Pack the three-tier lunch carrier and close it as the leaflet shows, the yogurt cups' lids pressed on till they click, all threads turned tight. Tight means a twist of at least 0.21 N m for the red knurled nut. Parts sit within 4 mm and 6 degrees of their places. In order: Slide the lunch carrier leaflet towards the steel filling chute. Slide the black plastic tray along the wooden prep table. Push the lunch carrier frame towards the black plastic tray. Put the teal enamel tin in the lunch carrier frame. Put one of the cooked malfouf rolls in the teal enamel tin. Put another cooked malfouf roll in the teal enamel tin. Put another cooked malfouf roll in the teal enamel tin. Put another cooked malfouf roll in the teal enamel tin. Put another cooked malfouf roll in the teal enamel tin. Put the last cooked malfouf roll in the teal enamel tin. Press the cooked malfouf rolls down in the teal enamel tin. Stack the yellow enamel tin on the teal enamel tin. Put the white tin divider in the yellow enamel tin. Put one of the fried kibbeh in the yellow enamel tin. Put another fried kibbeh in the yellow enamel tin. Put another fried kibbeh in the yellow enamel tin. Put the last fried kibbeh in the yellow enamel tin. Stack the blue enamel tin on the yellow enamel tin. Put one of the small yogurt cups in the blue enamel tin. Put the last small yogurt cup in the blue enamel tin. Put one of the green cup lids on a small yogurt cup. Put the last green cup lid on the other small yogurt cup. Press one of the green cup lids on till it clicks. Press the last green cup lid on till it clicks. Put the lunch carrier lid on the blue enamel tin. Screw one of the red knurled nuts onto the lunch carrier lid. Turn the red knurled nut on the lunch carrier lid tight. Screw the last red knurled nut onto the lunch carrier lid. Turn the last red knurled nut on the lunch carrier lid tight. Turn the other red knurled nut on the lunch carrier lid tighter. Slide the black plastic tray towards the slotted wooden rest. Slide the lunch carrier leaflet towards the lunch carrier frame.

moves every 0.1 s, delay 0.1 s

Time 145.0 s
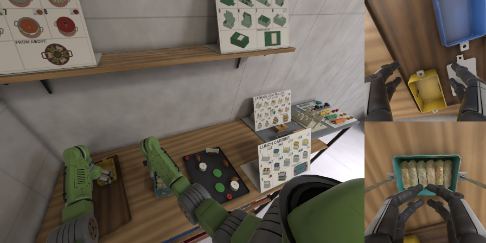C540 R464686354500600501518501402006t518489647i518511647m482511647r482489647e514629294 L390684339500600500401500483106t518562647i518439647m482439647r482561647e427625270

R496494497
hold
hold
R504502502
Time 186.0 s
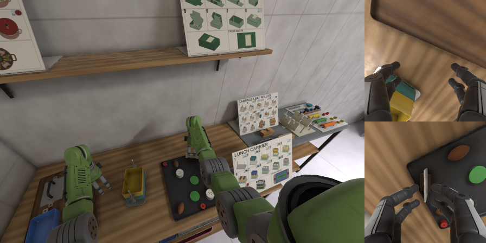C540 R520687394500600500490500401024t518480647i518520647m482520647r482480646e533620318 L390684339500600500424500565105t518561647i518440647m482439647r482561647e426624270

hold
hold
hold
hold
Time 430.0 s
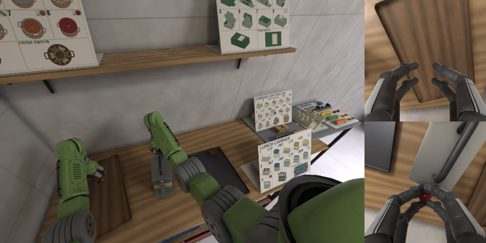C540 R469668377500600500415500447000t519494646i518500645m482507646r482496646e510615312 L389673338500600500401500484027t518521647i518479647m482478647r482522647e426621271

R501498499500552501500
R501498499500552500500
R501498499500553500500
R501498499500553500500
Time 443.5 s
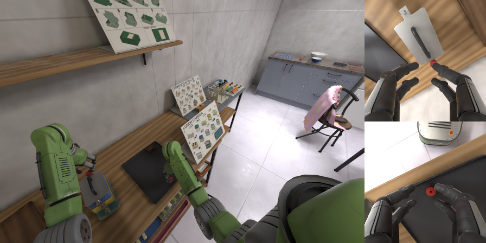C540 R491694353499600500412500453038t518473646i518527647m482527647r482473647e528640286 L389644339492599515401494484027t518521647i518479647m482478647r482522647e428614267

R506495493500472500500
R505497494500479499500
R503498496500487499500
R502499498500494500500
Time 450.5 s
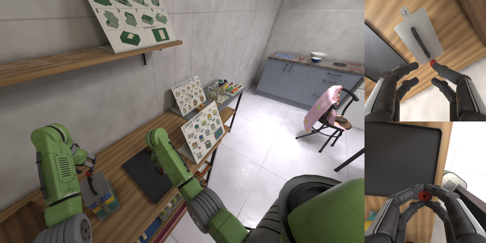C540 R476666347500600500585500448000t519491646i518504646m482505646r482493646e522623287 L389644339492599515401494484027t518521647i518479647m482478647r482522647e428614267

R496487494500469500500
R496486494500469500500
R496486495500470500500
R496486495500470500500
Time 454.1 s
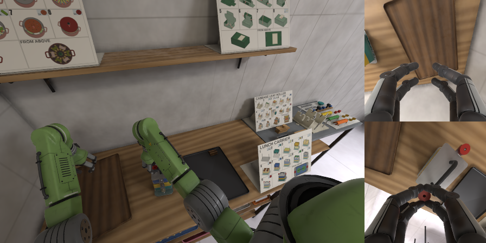C540 R469649342500600500565500576000t519491646i518504646m482505646r482492646e519605285 L389644339492598515401494484027t518521647i518479647m482478647r482522647e428614267

hold
hold
hold
hold
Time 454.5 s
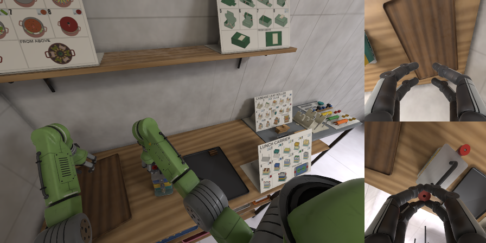C540 R470649341500600500565500576000t519491646i518504646m482505646r482492646e519605285 L389644339492599515401494484027t518521647i518479647m482478647r482522647e429614267

hold
hold
hold
hold
hold
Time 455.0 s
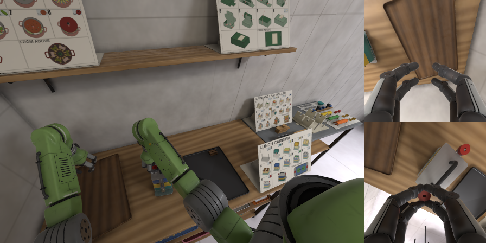C540 R469649341500600500565500576000t519491646i518504646m482505646r482492646e519605285 L389644339492598515401494484027t518521647i518479647m482478647r482522647e428614267

hold
R505501495
R510503491
R516507485e512512488 Le499499501
R520509481500501500500e515516484 Le500498501
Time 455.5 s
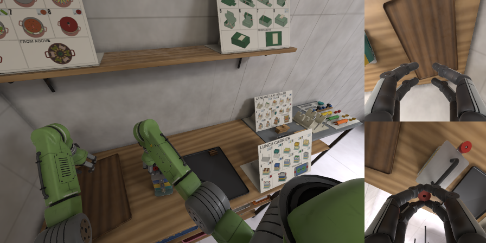C540 R472650339500600500565500576000t519491646i518504646m482505646r482492646e523608281 L389644339492599515401494484027t518521647i518479647m482478647r482522647e428613267

R518508483r500507497
R512505489t500505498i500492496m500493497r500508497
R506503495i500493497m500494497
R502501498t500504498r500507497
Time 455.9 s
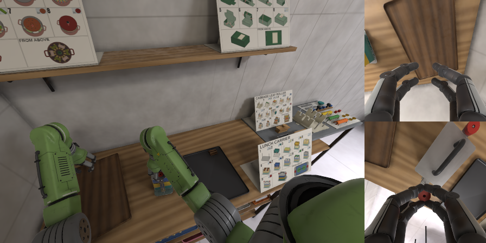C540 R477652334500600500565500576000t519491646i518504646m482505646r482492646e526610277 L389643339492598515401494484027t518521647i518479647m482478647r482522647e428612267

hold
hold
hold
hold
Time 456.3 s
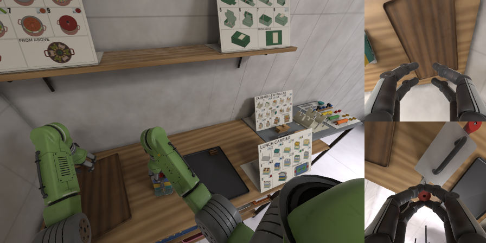C540 R478653333500600500565500576000t519491646i518504646m482505646r482492646e527610277 L389643339492599515401494484027t518521647i518479647m482478647r482522647e429612267

hold
R498501503
R496503506
R497511505
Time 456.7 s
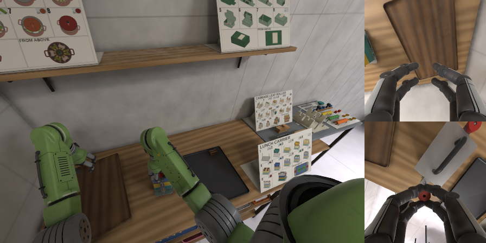C540 R477653334500600500565500576000t519491646i518504646m482505646r482492646e525610278 L389643339492598515401494484027t518521647i518479647m482478647r482522647e428612267

R499518502
R501520499
R501517498501500501500
R501512499
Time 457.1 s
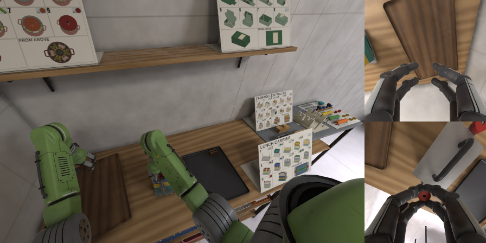C540 R476659335501600500565500576000t519491646i518504646m482505646r482492646e526614278 L389643339492599515401494484027t518521647i518479647m482478647r482522647e429612267

R501507499
R501504499
hold
Rm500494498
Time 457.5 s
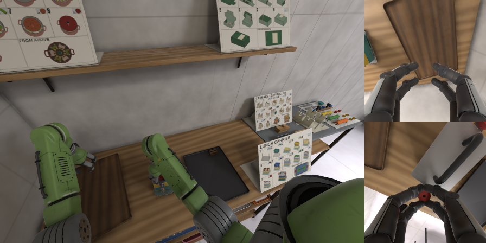C540 R476663335500600500565500576000t519491646i518504646m482505646r482493646e526617278 L389643339492598515401494484027t518521647i518479647m482478647r482522647e428612267

hold
hold
R501501499t500506498i500491496m500492497r500509497
R501503499t500507497i500489495m500490495r500511495
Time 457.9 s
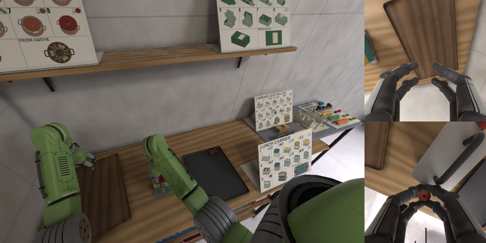C540 R476664335500600500565500576000t519491646i518504646m482505646r482493646e526617278 L389643339492598515401494484027t518521647i518479647m482478647r482522647e428612267

R501504499
R501504499500502500500m500490495
R500503499500511500500t499507497r500511495
R500501499500523500500t499508497i500488494m500489495r500512495
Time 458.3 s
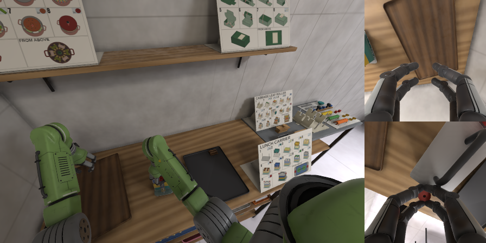C540 R476665335500600500566500575000t519492646i518503646m482505646r482493646e526618278 L389643339492598515401494484027t518521647i518479647m482478647r482522647e428612267

R500501499500537500500t500509496i500487493m500487494r500513494
R500501500500549500500t500510495i500485492m500485493r500515493
R500501500500554500500i500484492m500485492
R500501500500555500500t500510495
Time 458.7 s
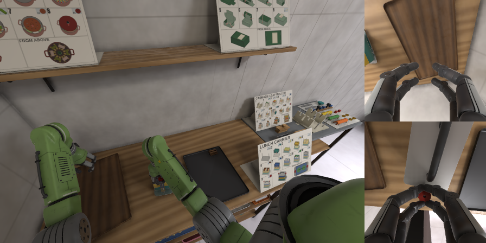C540 R476665335500600500594500533000t519492646i518503646m482505646r482494646e525620278 L389643339492598515401494484027t518521647i518479647m482478647r482522647e428612267

R500501500500554500500
R500501500500554500500
R500501501500555500500
R500501501500555500500e499504501
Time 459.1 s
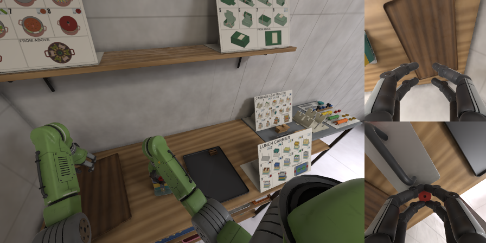C540 R476665335500600500589500455000t519492646i518503646m482505646r482494646e525624279 L389643339492598515401494484027t518521647i518479647m482478647r482522647e428612267

R500500501500555500500i500487493
R501500500500554500500e499501501
R501500501500555500500e500500501
R501500501500555500500
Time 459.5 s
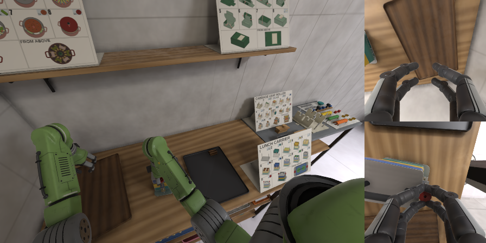C540 R476667335500600500519500402000t519495644i518501645m482506646r482495645e525627280 L389644339492598515401494484027t518521647i518479647m482478647r482522647e428613267

R501500501500555500500t499507497e499502502
R501500501500554500500e499497501 Le499504503
R501500501500555500500e499497501
R501501501500555500500m500483492r500513493
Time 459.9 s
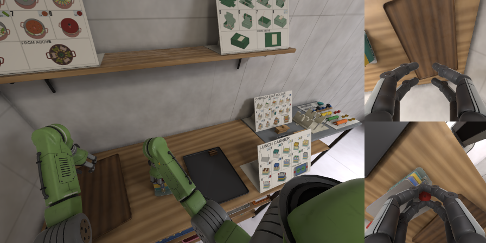C540 R476667335499600500450500413000t519493645i518501645m482507646r482496645e525627280 L389645339492598515401494484027t518521647i518479647m482478647r482522647e428614268

R501500501499555500500e499500502 Le500500501
R501500501499555500500e499498502
R502500501500555500500e500499502
R502500501500555500500e500501502
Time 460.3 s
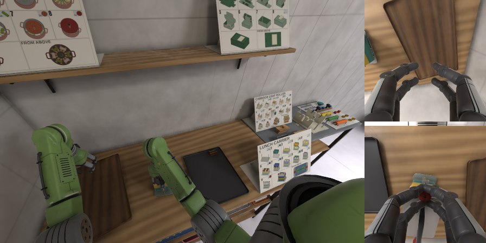C540 R476667335500600500401500487000t519493645i518500645m482507646r482495645e525628280 L389645339492598515401494484027t518521647i518479647m482478647r482522647e428615268

R502500500500555500500e500500502
R502500500500555500500e500499502
R502500500500555500500e500499502
R502500500500555500500
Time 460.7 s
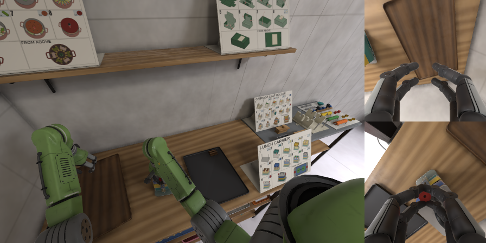C540 R476667335500600500416500555000t519493645i518500645m482506646r482495645e525628279 L389645339492599515401494484027t518521647i518479647m482478647r482522647e428615267

R502500500500554500500e499506503
R502500500500553501500t500508496
R502500499500543501500
R502500499500531500500
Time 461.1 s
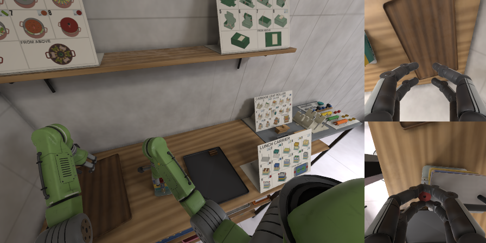C540 R476667335500600501481499598000t519493645i518500645m482506646r482495646e525629280 L389645339492599515401494484027t518521647i518479647m482478647r482522647e428615267

R501500499499516500500t499509496
R501500499500505500500t499508496i500489494m500485493r500513493
Rt499509496i500488493m500484492r500514493
Rt499508497i500490495m500486494r500512495
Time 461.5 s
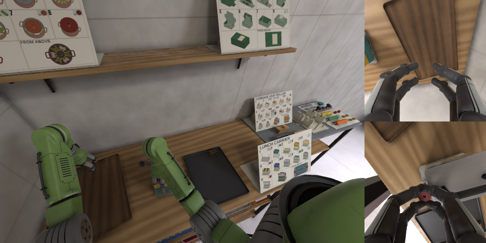C540 R476667335500600500511500599000t519493646i518500645m482506646r482495646e524631280 L389645339492598515401494484027t518521647i518479647m482478647r482522647e428615267

Rt499507497i500491495m500488494r500510495
Rt499508496i500490494m500486493r500512494
Rt500509496i500488494m500484493r500514493
Ri500487493m500484492
Rt500508497i500490495m500486494r500512494
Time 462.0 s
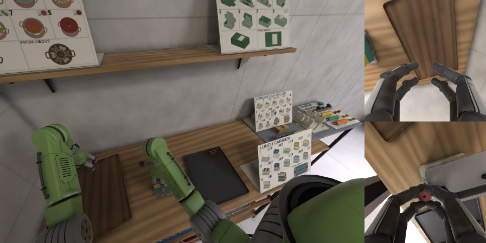C540 R476667335500600501510499599000t519493646i518500645m482506646r482495646e524631280 L389645339492599515401494484027t518521647i518479647m482478647r482522647e428615267

Rt499506497i500491495m500488494r500511495
Rt499507497m500487494
Rt499503498i500496497m500492496r500507497
Rt499496500i500507500m500502499r500498499
Rt499491501i500515502m500509501r500490501
Rt499490501i500517502m500510501r500489501
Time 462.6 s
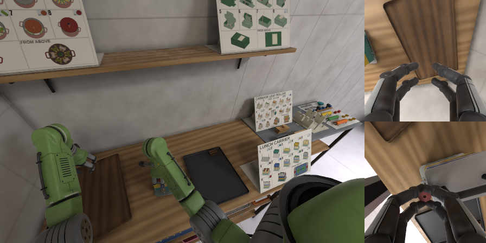C540 R476667335500600500510500599000t519492645i518502644m482507646r482494645e524631280 L389645339492598515401494484027t518521647i518479647m482478647r482522647e428615267

Rt500492501i500516503m500509501r500488502
Rt500497500i500510501
Ri500509502m500502500r500498500
R502499501t500501500i500508502r500501500
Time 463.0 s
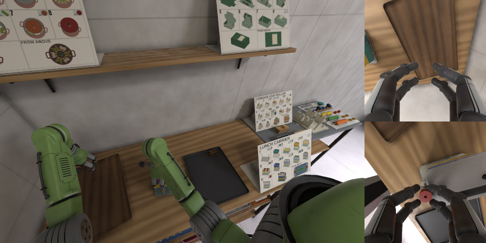C540 R476667335500600500510500600016t518483647i518514646m482517647r482482647e524631280 L389645339492598515401494484027t518521647i518479647m482478647r482522647e428615268

R502493501500499500500i500508502
R502487501500495500500
R502487501500482500500i500506501
R502491500499466500500i500501500
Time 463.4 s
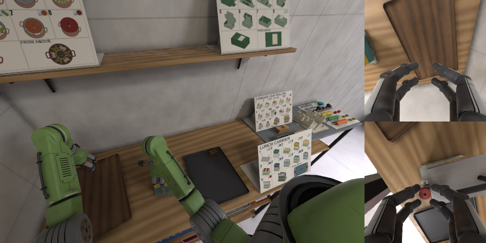C540 R476664335500600501503499600021t518484647i518521648m482517647r482483647e524629280 L389645339492599515401494484027t518521647i518479647m482478647r482522647e428615267

R501494499500455500500i500496499
R501496498500449500500i500495499
R501497499500446500500
R501498499500445500500i500497500
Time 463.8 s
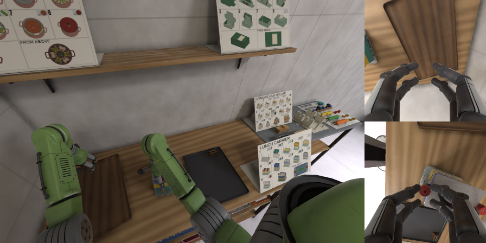C540 R476662335500600500438500579019t518484647i518519647m482517647r482483647e524624280 L389645339492598515401494484027t518521647i518479647m482478647r482522647e428615267

R501499500500445500500
R501500499500446500500i500499500
R501499499500446500500
R501499499500446500500
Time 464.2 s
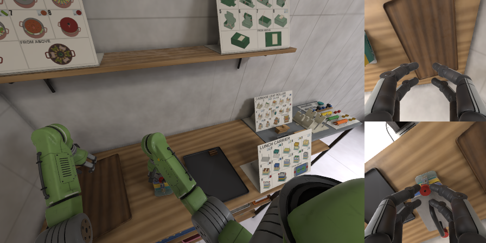C540 R476661335500600500400500508017t518484647i518517647m482517647r482483647e525620279 L389645339492599515401494484027t518521647i518479647m482478647r482522647e428615267

R501499499500446500500
R501500499500446500500
R501500499500446500500
R501499499500445500500
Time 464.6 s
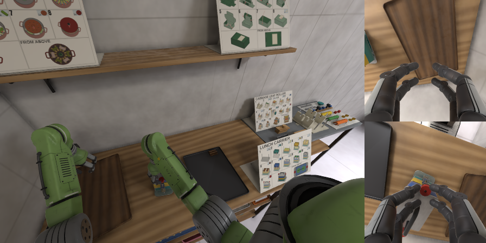C540 R476662335500600500426500433017t518484647i518516647m482517647r482483647e526616278 L389645339492599515401494484027t518521647i518479647m482478647r482522647e428615267

R501499499500446500500e500497500
R501500499500446501500e500501501
R501499499500446501500e499502501
R501499499501446500500
